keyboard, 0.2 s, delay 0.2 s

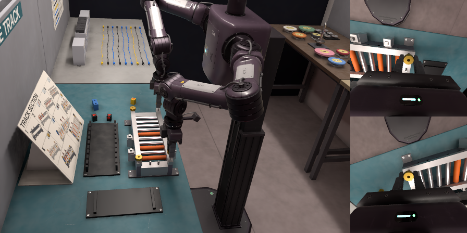R -13 786 1348, 0 100 0, -4 0 -100, 26. L 49 787 992, 0 100 0, 22 -1 -98, 26. Base. Camera 898, 4 53 84, 100 -8 0

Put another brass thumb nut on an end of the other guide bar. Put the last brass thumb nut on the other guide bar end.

R> d1 f6 x10 L> d1 f6 x8
